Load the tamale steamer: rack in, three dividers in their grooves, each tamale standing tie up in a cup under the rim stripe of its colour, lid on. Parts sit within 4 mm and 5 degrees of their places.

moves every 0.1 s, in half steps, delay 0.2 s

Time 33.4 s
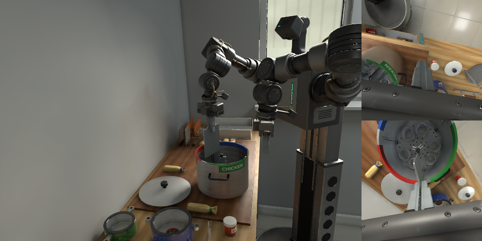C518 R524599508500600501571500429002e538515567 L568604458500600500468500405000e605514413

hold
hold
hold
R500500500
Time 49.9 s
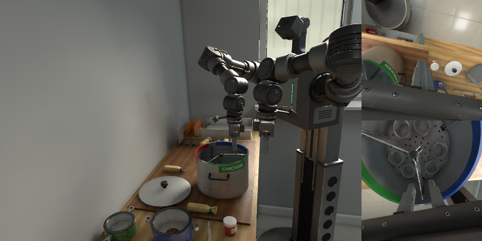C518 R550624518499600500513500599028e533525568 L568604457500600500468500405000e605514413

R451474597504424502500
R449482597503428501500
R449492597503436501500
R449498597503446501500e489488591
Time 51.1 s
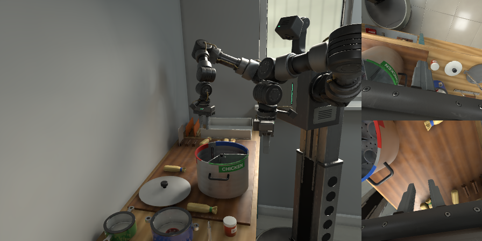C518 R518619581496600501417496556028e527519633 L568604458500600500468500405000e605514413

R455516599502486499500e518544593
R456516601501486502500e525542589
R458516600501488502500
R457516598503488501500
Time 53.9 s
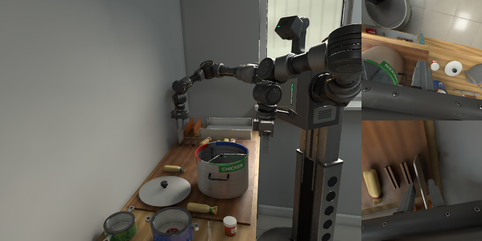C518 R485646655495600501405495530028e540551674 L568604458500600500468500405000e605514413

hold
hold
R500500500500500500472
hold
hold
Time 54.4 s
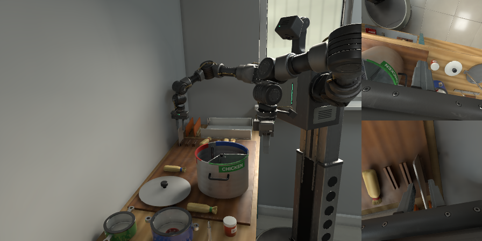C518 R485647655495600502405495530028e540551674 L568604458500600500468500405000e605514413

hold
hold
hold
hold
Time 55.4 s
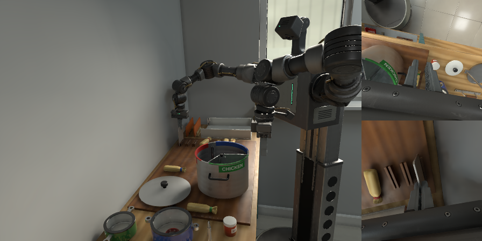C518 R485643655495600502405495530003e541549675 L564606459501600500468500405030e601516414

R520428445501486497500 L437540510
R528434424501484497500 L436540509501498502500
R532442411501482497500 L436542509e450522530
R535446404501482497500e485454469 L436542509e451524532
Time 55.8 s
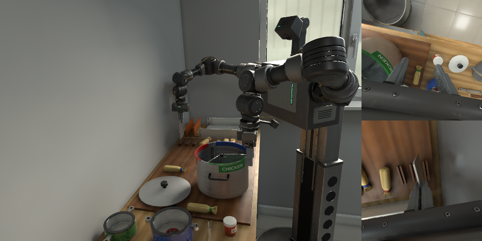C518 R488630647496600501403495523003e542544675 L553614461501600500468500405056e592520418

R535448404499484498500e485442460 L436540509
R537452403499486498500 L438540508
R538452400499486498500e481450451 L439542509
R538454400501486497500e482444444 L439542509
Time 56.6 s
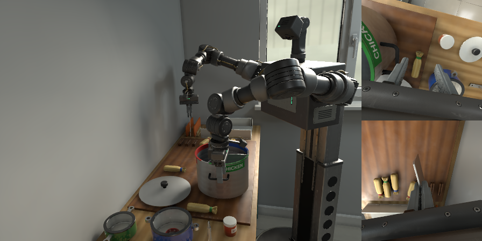C518 R503609606497600501400497501003e535524657 L526632465501600500469500405056e572533432

R539466398499490498500e492448417 L445548517
R540468397499490498500e494454416 L445548517
R540472397499490498500e492468417 L446550519
R540476397499490498500e491476415 L447550521
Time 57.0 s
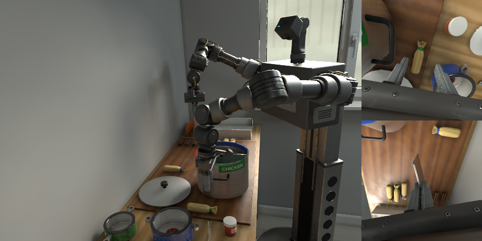C518 R511602585498600501400498494003e532515642 L514642468500600500469500405056e563542442

R540480397499488498500e494480412 L451550523e472562557
R540484399499488498500e498484411 L460548518
R542488396499488498500e501488408 L473548513
R544494395499488498500e503494404 L485536506
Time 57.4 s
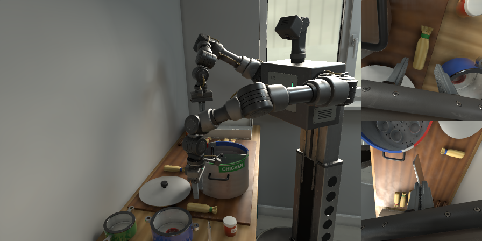C518 R520597563499600501401499486003e531509623 L503653473500600500469500405056e557553454

R544502399499488498500e505500407 L495522503
R536512418499490498500e506506421 L500510500500498500500
R526518437498492501500
R514520464
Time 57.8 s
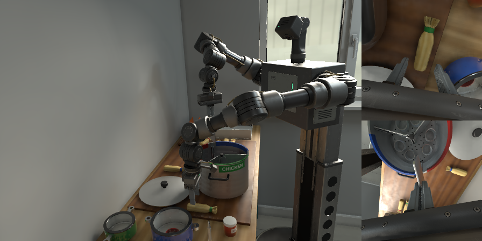C518 R529597539500600501403501477003e532507599 L500660474500600500470500405056e554562461

R507516487
R502508499499500498500
hold
hold
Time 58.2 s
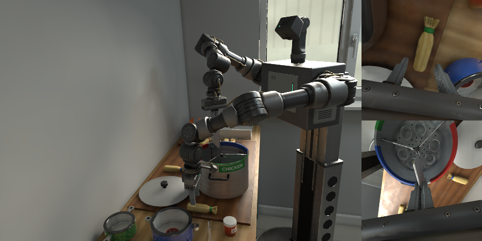C518 R531600534500600500403500475003e532509593 L500660474500600500470500405056e554562461

hold
hold
hold
L498504501
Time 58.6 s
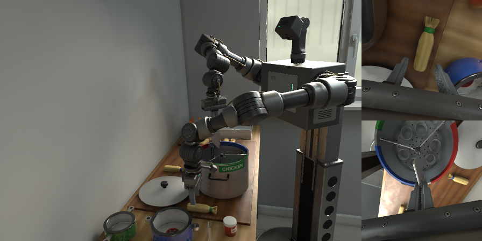C518 R531601534500600500403500475003e531510593 L500660474500600500470500405056e554562461

R500502500 L498512501
R500506500 L500526500
R500510500 L499538498e501540511
R500518500 L499546498
R500526500 L500546500
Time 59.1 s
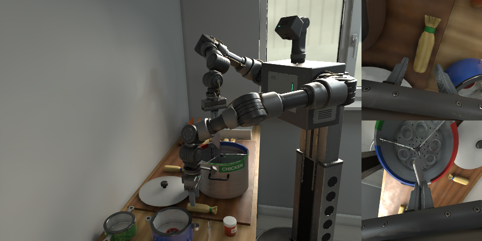C518 R531601535500600500403500475003e531510593 L500663474500600500470500405056e554564462

R501526502500498500500 L499534503
R501524502 L501520502
R503522501 L500508500
R502524499
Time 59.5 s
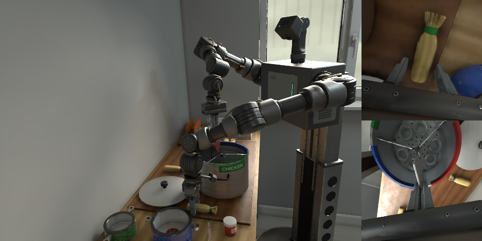C518 R531607535500600500403500474003e529514592 L500672474500600500470500405056e554573466

R500538500
R500552500
R500564500 L500500500
R500570500
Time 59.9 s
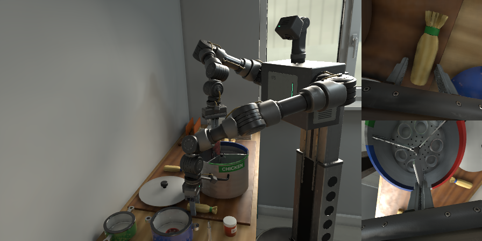C518 R531612535500600500404500474003e528517591 L500673474500600500470500405056e554574466

R500572500
R501568502
R500556500
R500542500
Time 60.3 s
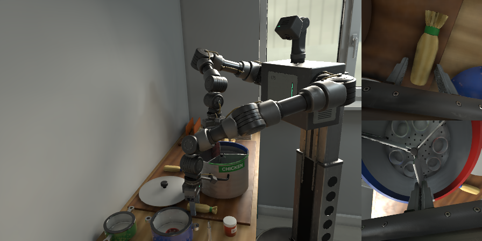C518 R531629535500600500403500474003e523531588 L500673474500600500470500405056e554574466

R502528499
R501516502
hold
hold
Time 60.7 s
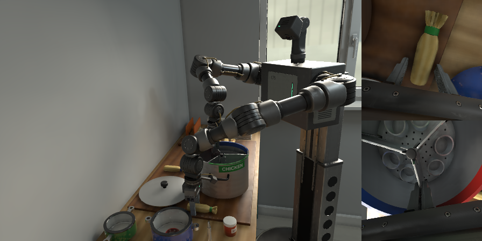C518 R531637534500600500403500474003e522535586 L500673474500600500470500405056e554574466

hold
R500500500500500500520 L500500500500502500473
hold
hold
hold
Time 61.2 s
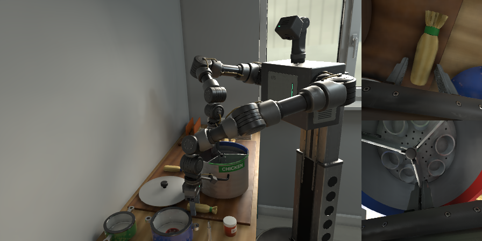C518 R531638535500600500403500474003e522536587 L500673474500600500470500405056e554574466

hold
hold
hold
hold
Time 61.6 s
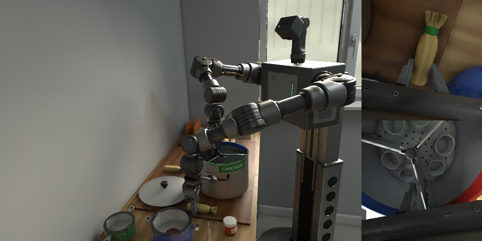C518 R531638535500600500403500474023e522536586 L500673474500600500469500405032e554574466

hold
R500496500 L501492502
R500490500 L501482502
R502480499e506478499 L503460501501508502500
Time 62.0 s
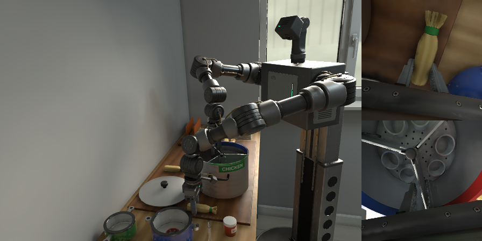C518 R531638535500600500403500474023e522536586 L500673474500600500469500405032e554574466

R503472501 L503442501504518502500
R503460501 L508428502508542502500
R502452499498502501500 L514426508512564505500
R501450497497506499500 L516426512514580508500
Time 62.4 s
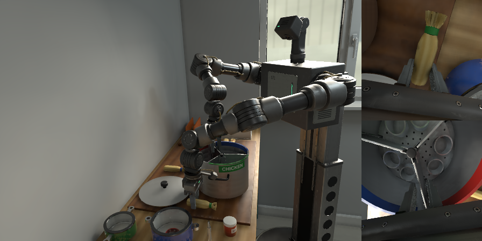C518 R531633535500600500404500474023e523531587 L500664474499600502460501408032e555563459

R503452494495512498532 L517430513513588511500
R505458488489524497500 L518432511513590515500
R506464483484534493500 L520436512513590518500
R507470480481540490500 L521440513512588521500
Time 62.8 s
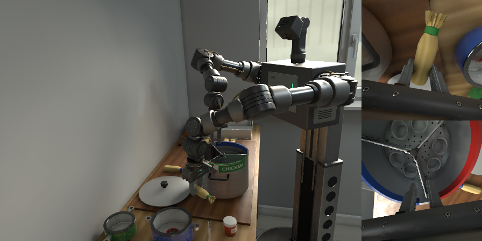C518 R532623534501600497402500480023e524525592 L503649477496599512415503447032e560549447

R509472479480544488500 L523442512510588522500
R509472479480546486500 L526446513510590526500e533466454
R511470478481544483500 L529450516510590529500e535474453
R510472476481542483500 L533458514509586532500e535474457
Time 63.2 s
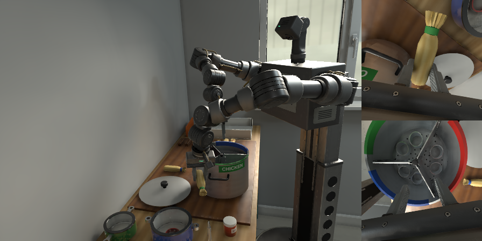C518 R533617530504599484400505506055e523526598 L507637479493597523400493501032e565540440

R510472476480542481500 L536462514509586532500e536476459
R509470479481542479500 L539470517508586535500e538492453
R509470479483540478500 L542474518506584540500e539494455
R509470479484540477500 L545480518506582543500e539490460
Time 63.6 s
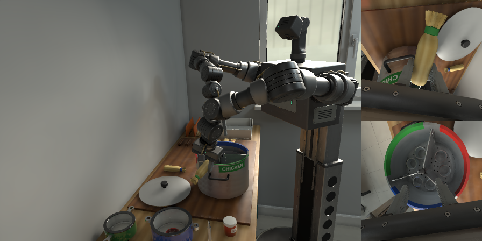C518 R535611525509594468409520536055e521529606 L514628482490593535425470559032e572535431

R509470479484540475500 L548484519505580545500e540502457
R508468477484540472500 L549484521504580548500e541514454
R508468477484538472500 L549486521504578548500e539510460
R509470479485536469500 L547486522503578551500
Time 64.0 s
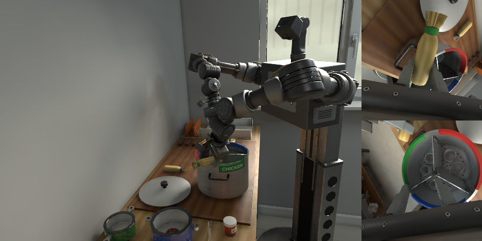C518 R537603520513587452431543559055e519534615 L525623486486587547492451587032e583535419

R510470481485536469500 L545484523503576554500
R510470481487534468500 L544480526502574556500e538514465
R508472482488530470500 L544478526501572559500e538524465
R506480485492520477500 L541478520500566557500e534516471
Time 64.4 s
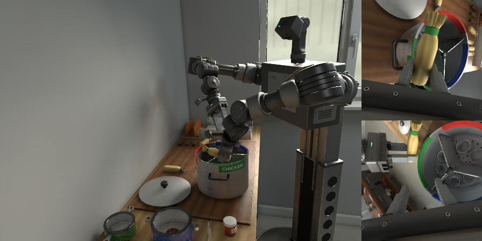C518 R538598516517579441457560567055e518538619 L533620490484581557549457576032e588536414

R504486491494512485500 L536478519499562556500e532506475
R502494496496506493500 L527482515500546544500e522504485
L518488511500530528500e515502489
L508494507501514513500e507500496
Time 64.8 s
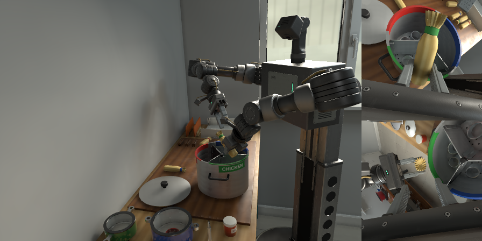C518 R540593513519572433479570569055e518542621 L542616495481573565591488540032e596539408

R498500501500500500500
hold
L499498498500500500500
R502500499
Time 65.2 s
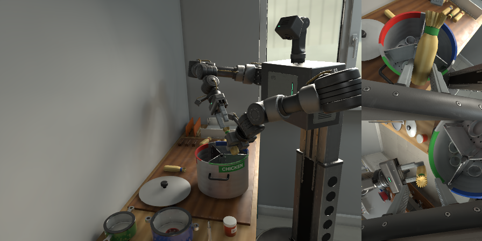C518 R540593513519571432481571568055e518542622 L545614496481571568596500527032e598539407

R502502496
R505508493
R506518483
R509530472
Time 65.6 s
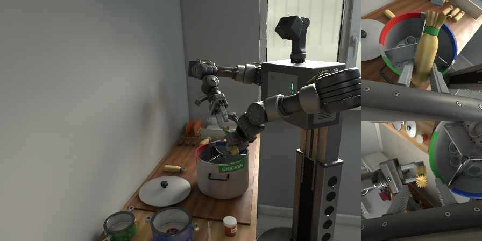C518 R540593512519571432481571568055e518543621 L544614496481571568596500527032e598539407

R512538464e495518459 L500500500
R511544459
R512540461
R510534469
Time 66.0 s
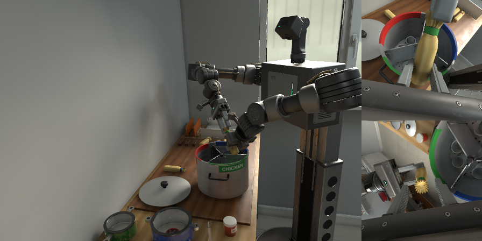C518 R542600506519571432481571568055e517547613 L544614496481571568596500527032e597539407

R506522478
R505514488
R502506495
hold
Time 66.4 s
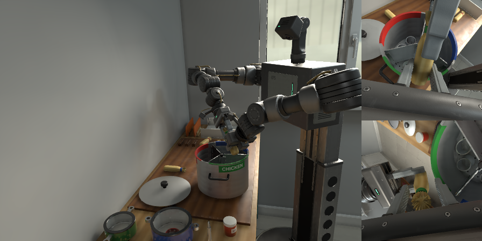C518 R543606500519571432481571568055e516550608 L544614496481571568596500527032e597539407

hold
R501500502500500500470
hold
hold
hold
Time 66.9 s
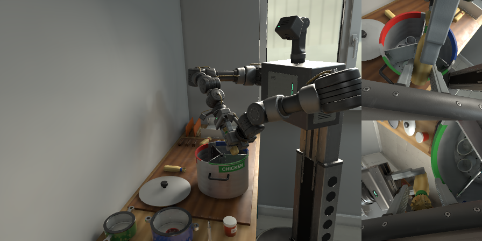C518 R544607499519571432481571568055e516551607 L544614496481571568596500527032e597539407

hold
R500500500
hold
hold
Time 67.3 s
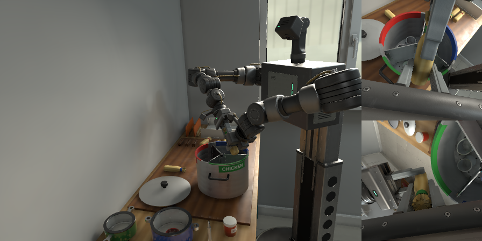C518 R544607499519571432481571568028e516551607 L544614496481571568596500527032e597539407

L501500502500500500521
hold
hold
hold
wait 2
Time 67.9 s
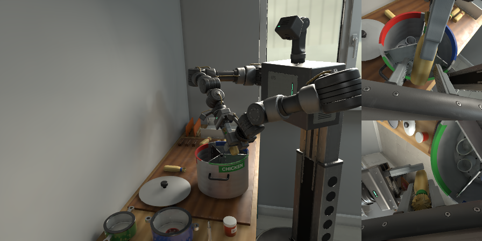C518 R544607499519571432481571568028e516551607 L544614496481571568596500527053e597539407

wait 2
L502492492
R503498501 L505484484
R505498502507496505500 L512472468497500499500
R510496506519492512500 L519464452492500498500
R517494509537482525500 L528466431481500495500
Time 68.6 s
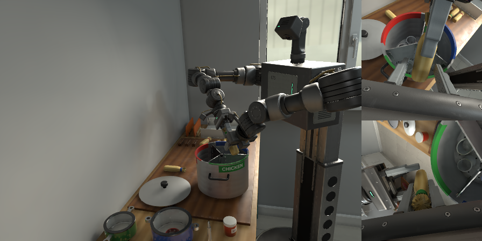C518 R544607499519571432480570568028e516551607 L545612494481571568596500527053e599538406

R521492513554472534500 L536474418467500491500
R516496516565464537500 L544480406456502488500e531448503
R509502520567462533500 L548486402451502486500e522446511
R502514520559468527500 L546488398448500486500
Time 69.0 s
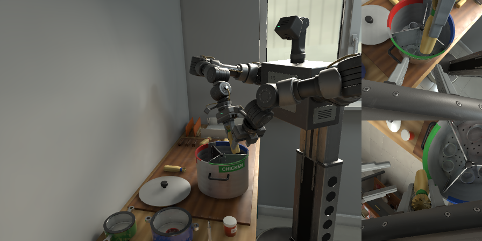C518 R547606502512590459458542580028e521535592 L551606479484582555596500527053e609530403

R497524515544476517500 L545488401447500484500e505454518
R497524511526486509500 L542486407450500485500
R498516505511492503500 L537486415454500487500
R499508503503498501500 L528488436465500490500
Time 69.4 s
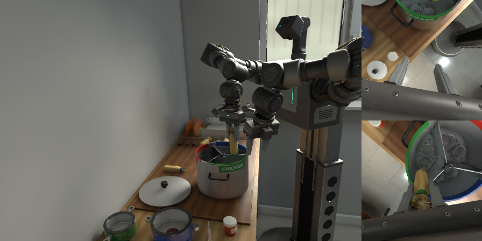C518 R547610505501600499436501577028e537521564 L562603455495598518596500527053e613518406

L519492460477500492500
L510496481488500495500
hold
R500500500
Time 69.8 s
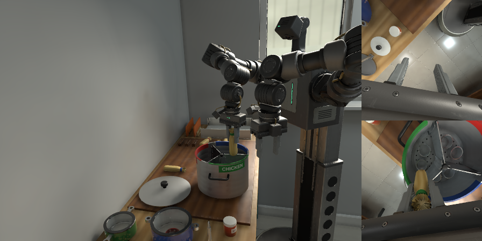C518 R547611505500600500435500576028e538521563 L566601446500600501596500527053e613514409

hold
hold
L501500502
R501500502
R501506502501500502500
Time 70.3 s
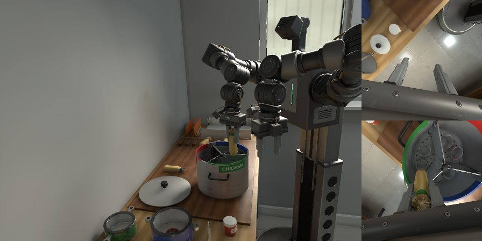C518 R547611505500600500435500576028e538521563 L566601446500600500596500527053e613513409

R500516500 L500500500
R500540500
R500562500e492536486
R500574500
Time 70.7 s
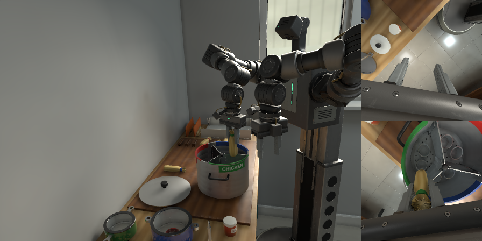C518 R547614505500600501435499576028e537524562 L566601446500600500596500527053e613514409

R500578500
R500578500
R500570500
R501562502
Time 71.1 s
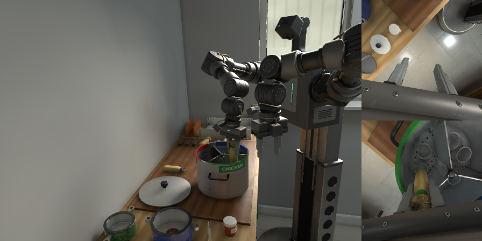C518 R547628505500600501435499576028e536532559 L566601446500600500596500527053e613513409

R501558502
R500548500
R500538500
R501526502
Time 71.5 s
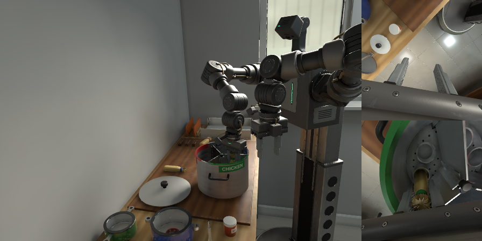C518 R547642505500600501435499576028e534542557 L566601446500600500596500527053e613513409

R500514500
R500506500
hold
hold
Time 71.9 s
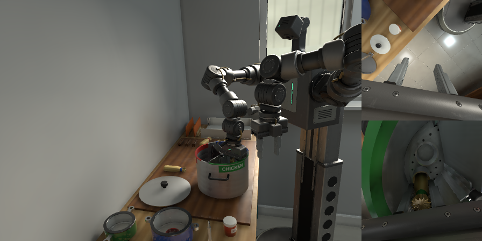C518 R547648505500600501435499576028e534547556 L566601446500600500596500527053e613513409

hold
R500498500500500500514
hold
hold
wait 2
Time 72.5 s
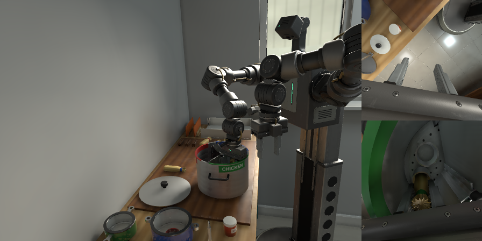C518 R547648505500600501435499576031e534547556 L566601446500600500596500527053e613513409

hold
hold
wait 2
R501492502
R501480502
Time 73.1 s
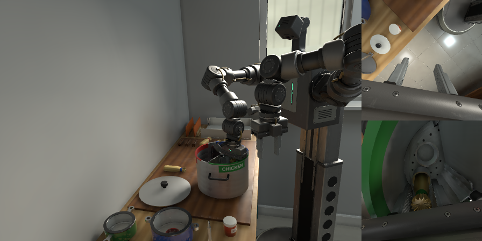C518 R547648505500600501435499576042e534547556 L566601446500600500596500527053e613513409

R500456500
R500430500
R498410505500498500500e505428518
R499402510500496500500
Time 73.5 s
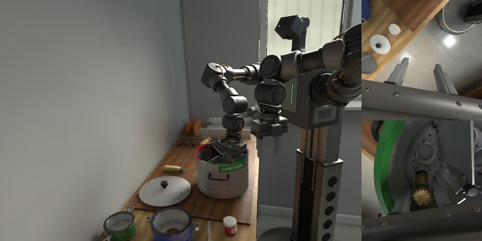C518 R547642505500600500435499576042e534544557 L566601446500600500596500527053e613513409

R493408529500488500500
R487422554500480500500
R481440580502476499500
R478456600502474499500
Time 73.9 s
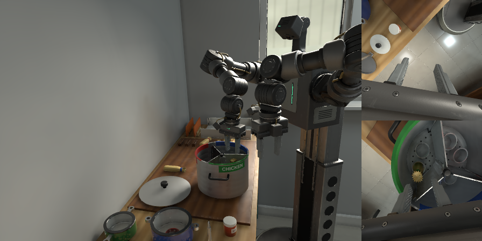C518 R546622509499600500431499572042e535529563 L567601445500600500596500527053e613513409

R477478610499476498500
R476492612499480498500
R479508613502486499500e476492601
R481520612502492499500e481500596
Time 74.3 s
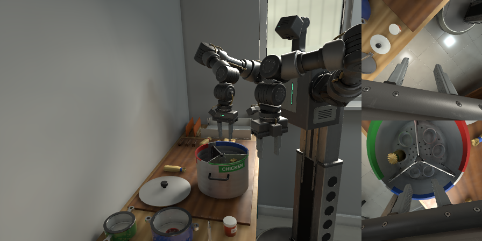C518 R541614533500600499418500557042e527519588 L566601446500600500596500527053e613514409

R484530610502494499500
R487538606500496500500
R488546605500496500500
R492550603
